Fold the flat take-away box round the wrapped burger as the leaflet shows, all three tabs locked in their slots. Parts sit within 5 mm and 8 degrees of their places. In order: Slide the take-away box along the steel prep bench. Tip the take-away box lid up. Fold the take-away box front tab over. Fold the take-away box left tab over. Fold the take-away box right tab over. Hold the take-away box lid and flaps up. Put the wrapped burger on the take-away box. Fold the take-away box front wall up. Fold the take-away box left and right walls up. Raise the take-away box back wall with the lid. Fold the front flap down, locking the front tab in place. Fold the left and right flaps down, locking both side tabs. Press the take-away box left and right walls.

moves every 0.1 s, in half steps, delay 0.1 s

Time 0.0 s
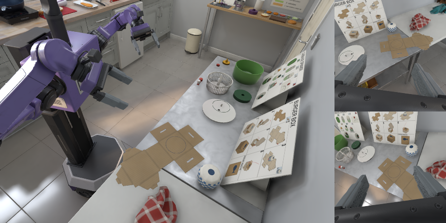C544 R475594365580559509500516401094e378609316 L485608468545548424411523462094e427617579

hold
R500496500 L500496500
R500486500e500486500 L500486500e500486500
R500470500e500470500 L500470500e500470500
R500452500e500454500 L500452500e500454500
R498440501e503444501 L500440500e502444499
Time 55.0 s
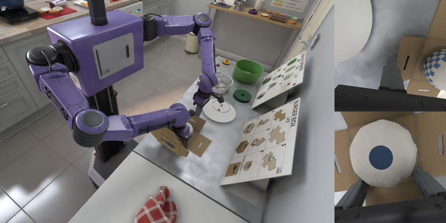C544 R527683389512598516580500440093e451607339 L553673424493599490441488420000e551586506

L473466461484500512500
L469472456484500512500
R500504500 L466478450483500511500
R500476500 L463484450481500512500
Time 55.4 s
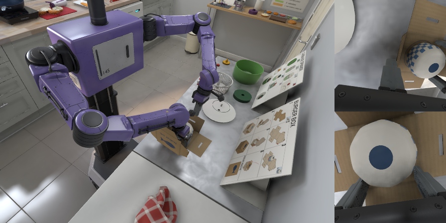C544 R527683389512598516580500440093e451607339 L548668417486597481442477422000e551586506

R497442502 L467488452484500512500
R485408517 L487476465488504508500
R467400538500500500496 L512462478494512502500
R445418563 L532462475498532494500
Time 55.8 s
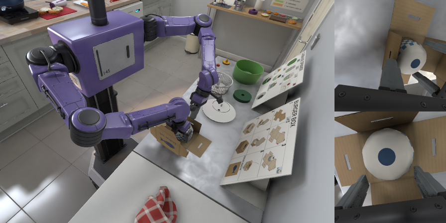C544 R525671391513598516580500440090e450601336 L545664410481595474441468425000e551586504

R428444581497500502472 L542476462501552490500
R421480593493500507500e514492510 L547490447502568485500
R423506594488500510465e534498531 L547500439502572485500
R431530589484500512500 L544504439503574482500
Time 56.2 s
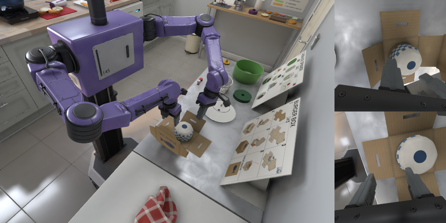C544 R513665406510599513580499440032e452597337 L553661402480596482417474451000e553583492

R440542581480500513468 L541508441503574482500
R451556569481500512500 L536512441503574482500
R462564555483500511500 L535516440501574483500
R478568533488500508500 L531522437501574483500
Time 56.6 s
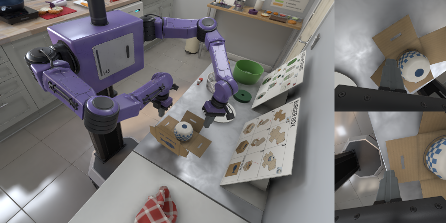C544 R504674419503600501580498440000e461599348 L559663392484598492402483492000e553583474

R491560513 L529528437503574482500
R499540503 L523534436503574482500
R500520500 L519540436503572482500
L515552441501568483500
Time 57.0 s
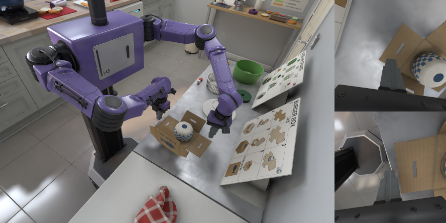C544 R503682421501600499580498440000e463603351 L564668381492600499407493535000e548586458

L511562450500560486500
L507568470501540490500
L503564486
L500546500
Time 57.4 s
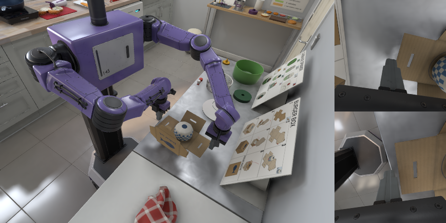C544 R503682421501600499580498440000e463603351 L565679374498600501419497559000e543593448

L499524503499502498500
hold
hold
hold
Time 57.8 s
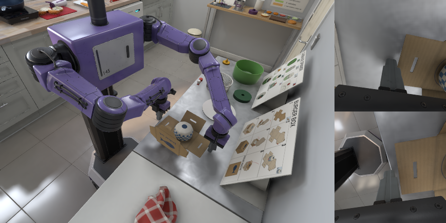C544 R503682421501600499580498440000e463603351 L565682374498600501420498560000e543595448

R503510498500502500500 L496510498
R505520497 L492520498500502500500
R508520495500502500500 L488520500
R509510492500502500500 L489510502
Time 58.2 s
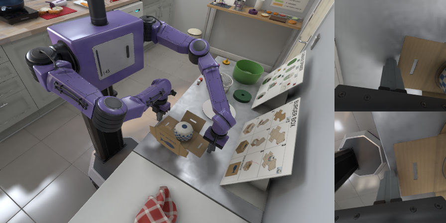C544 R503684420501600499580498440000e463604352 L564684374498600501420498561000e542596447

R511504491 L489502505
R512502490 L490502506
R511500491 L496498505
R508496495 L499494503
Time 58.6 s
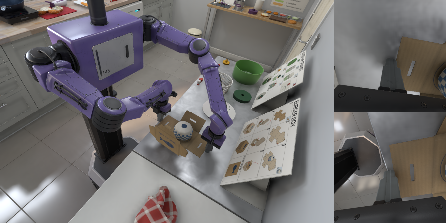C544 R504684420501600499579499439000e462604352 L562684375499600501421499561000e543595448

R507490496 L499488503
R505482497 L495484503
R506474494497500495500 L492476505503500505500
R507468493495500492500 L490470506505500508500
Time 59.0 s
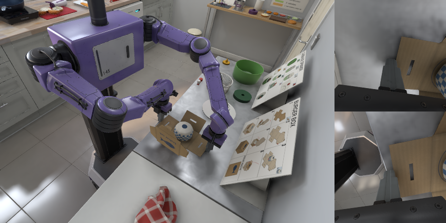C544 R505682419501600499579499439000e462603351 L562682375499600501421499561000e544593449

R512464490492500488500 L487464509508500512500
R516460488490500488500 L483462511510500512500
R523458483489500486500 L479462516511500514500
R528458477488500484500 L474462519511500514500
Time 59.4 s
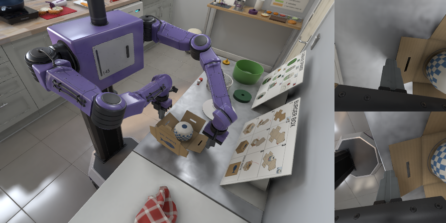C544 R506675418507600494579491440000e463597351 L560675376493600506421491561000e544590449

R535462473488500484500 L468464525512500516500
R540466470488502484500 L463468528512500516500
R545472467488502484500 L457474532513500517500
R546478464488500484500 L454480536513500517500
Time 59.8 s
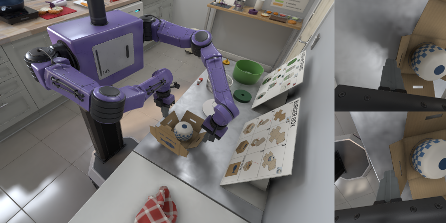C544 R513669413517598487577479440000e463591350 L554669381484598512422480560000e545586451

R547484463488500484500 L453484537513500517500
R542486466488500484500 L453490537512500516500
R516476485 L469486527510500512500
R481462503496500493500 L492480514504500507510
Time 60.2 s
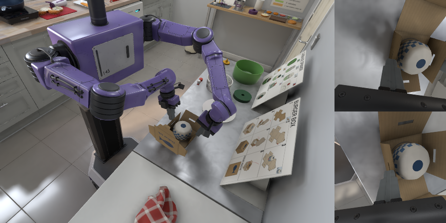C544 R519666408525595481575469442000e464588350 L547666387475595519425469558000e546584454

R430464516e485478481 L519470512494500499508
R386476515504502500510 L531468523485502491510
R364490499521514503508 L538474537476502484500
R366500479538526507504 L537482547471502481512
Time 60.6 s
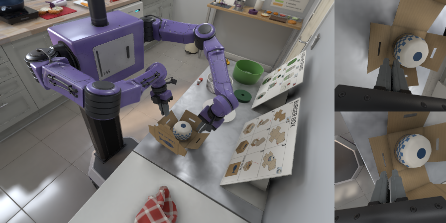C544 R504661410526595483574470440006e459585344 L551661390479597513424476560012e549581462

R386506459553536509500 L537490550468502480500
R411510445563542510508 L537494550467502481507
R431510440569544511500 L537494550467502481500
R444508438569546511508 L533496552468502483507
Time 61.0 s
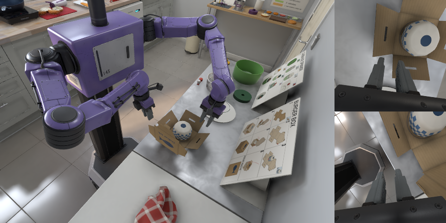C544 R487662401520597512558498418022e432597324 L558660399491599493423497564026e553579482

R454508439569546511500 L529496553468502480500
R466508439569546511508 L526496552468502480508
R479510437570544510500 L521498551468502480500
R493510436569544508508 L517500549468502480507
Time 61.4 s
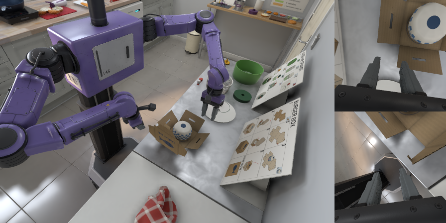C544 R480663391522586545533537413038e399604319 L563659408503596474425519563041e551581502

R505510437569544508500 L508504547469502482500
R519512436567546509507 L500506545468502480507
R533514436567546509500 L490510544467502481500
R545516436567546509508 L482512542467502481507
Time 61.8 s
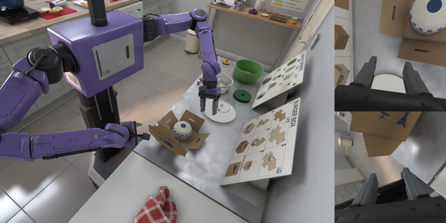C544 R482665380534564569509571430053e385606322 L563660416513588455429540558055e545586520

R554516435569546508500 L471516540467502481500
R562518434569544508506 L464518537468502480506
R575518438564542507500 L460518535469502482500
R584518446554536506500e545566519 L462516534472502482504
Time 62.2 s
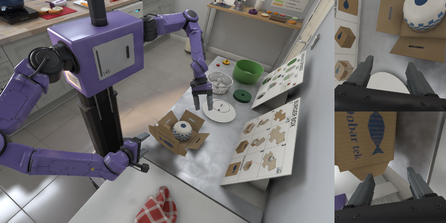C544 R492668369551536578490593464067e388615324 L558663423523576439436559549068e535592535

R585514465535524504500 L468514528477502486500
R575510483 L473510522482502490500
R550506497 L484506512
R527500502500502500500 L493504507494500499500
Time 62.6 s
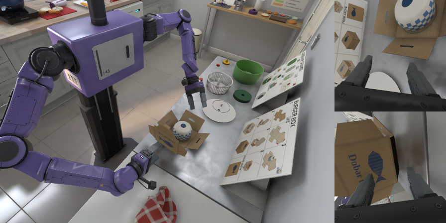C544 R505670364559524577486597481067e397623326 L553665427527566430441569542072e527594542

hold
hold
R498500501
hold
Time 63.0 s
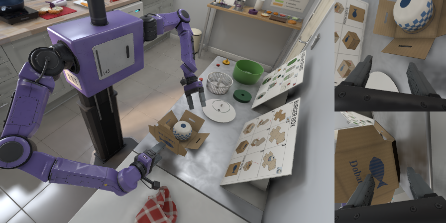C544 R506670364559524577485597481067e397623326 L553665427527566429441569541072e527594542

hold
hold
R498500501
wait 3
R507494522 L499502498
R517488541 L497502499
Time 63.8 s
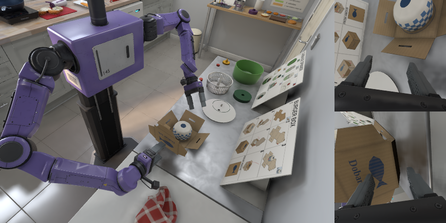C544 R506670365559524577485597481067e397623326 L553665427527566430441569542072e527594542

R532476562 L496506500
R545468571497500502503 L494506502
R554466577488498510500 L494508502
R556470576473498522503 L494508499
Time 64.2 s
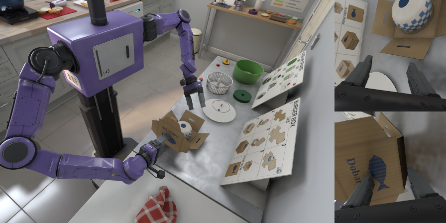C544 R513666376558527577484596478070e402623326 L552666427527566430441569542072e527594542

R552480571458500534500 L494508499
R545492564444500543503 L494508499499500498500
R539504554436500548500 L494508502
R534512542434500549500 L494508502
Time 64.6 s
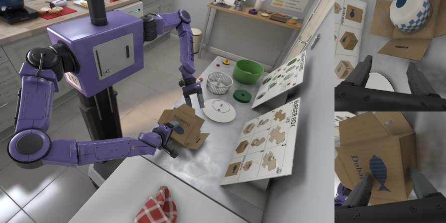C544 R522664389547560565464580452077e422604322 L551667427528565429441570541072e528594541

R529516531436502545500 L494506502
R524518523445504540500
R516516514457502530500 L497502499
R508512509471502521500
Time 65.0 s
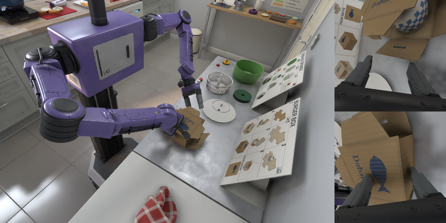C544 R526667393529587539447549431077e445584332 L550668427528565429441570541072e528594541

R502506503483500511500
R501502502
hold
hold
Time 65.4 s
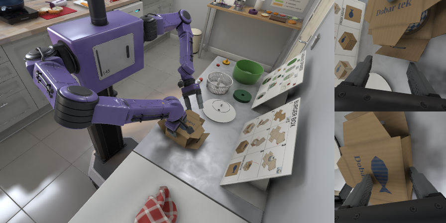C544 R527668394525591532445541427077e449581335 L550668427527565429441570541072e528594541

hold
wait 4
L496500498501500497500
L492500491502500499493
L488496484503494512500
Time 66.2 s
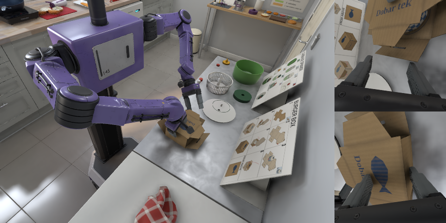C544 R527668394525591533445541427077e449581335 L550668427528565429442570541072e529594540

L483492480505484530492
L479490478503478538500
L476492477502474537500
L478494476497474528500
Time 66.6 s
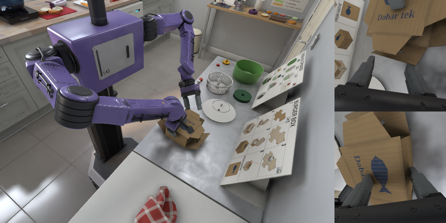C544 R527668394525591533445541427077e449581335 L547667424523571433428559537063e533593536

L479498478493476519505
L482502479488478508500
L483504480487482499500
L488502484
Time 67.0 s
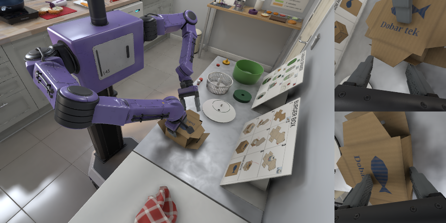C544 R527668394525591533445541427077e449581335 L544667420526570434418552523068e537593531

L493500493493496497500
hold
hold
hold
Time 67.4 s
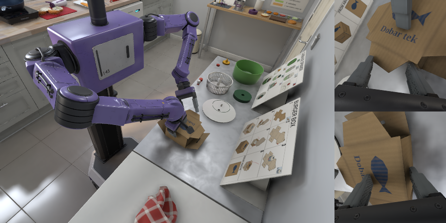C544 R527668394525591533445541427077e449581335 L542667418529567432418554518068e538593530

hold
hold
L499504498507500503497
R501500502 L498510497513498506493
L496518498522494519500
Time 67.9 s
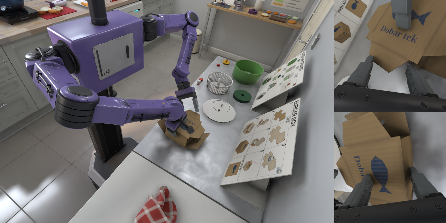C544 R527668394525591533445541427077e449581335 L542667418528569433417553519061e539593529

L497522499527490531497e525488465
L498522501530494533500
L497520499532504527500
L499518498531520516500
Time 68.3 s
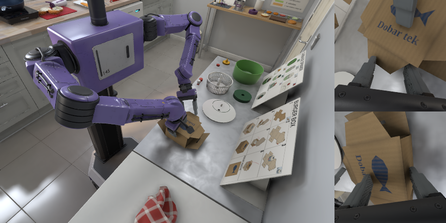C544 R527668394525591532445541427077e449581335 L542671419518582446410536523057e544590523

L501516497528532506500
L502510499519528500497
L502506499
hold
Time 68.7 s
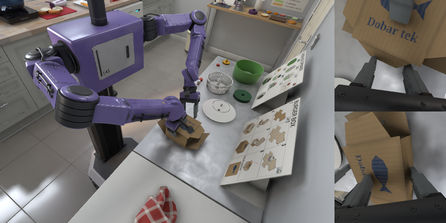C544 R527668394525591532445541427077e449581335 L542673418507590457413527542055e547587517

hold
hold
hold
L498504497501512494500
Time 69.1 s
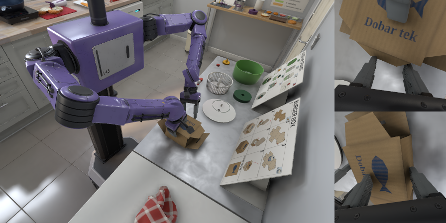C544 R527668394525591532445541427077e449581335 L542673418507590457414527542055e547587516

L498506494504524491500
L498508494505530490500
L497504492506526494500
L496504493505516497500
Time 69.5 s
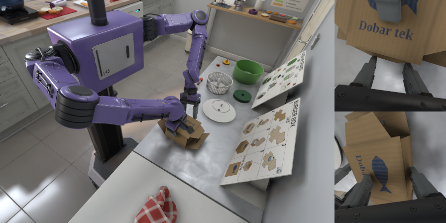C544 R527668394525591532445541427077e449581335 L542674417506591458422530555055e548585514

L496500493
L494500494
L497500495499498503500
L495500496
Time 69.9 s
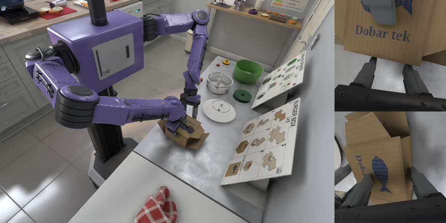C544 R527668394525591532445541427077e449581335 L541675417505591460424530557055e549585512

L497500495500500500500
L499498498
L502496503500502500500
L511492514
